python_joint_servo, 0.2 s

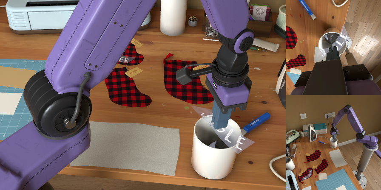R joints 34 20 34 119 0 27 16, 306 -340 155, 0 0 -100, -94 -35 0, 2. Camera -253 -243 731, 73 9 -68, 11 -99 -1
arm.servo_j([0.590, 0.348, 0.586, 2.080, 0.002, 0.477, 0.277])
arm.gripper.move(0.002)

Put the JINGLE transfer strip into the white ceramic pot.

arm.servo_j([0.591, 0.352, 0.688, 2.076, 0.002, 0.378, 0.273])
arm.gripper.move(0.004)
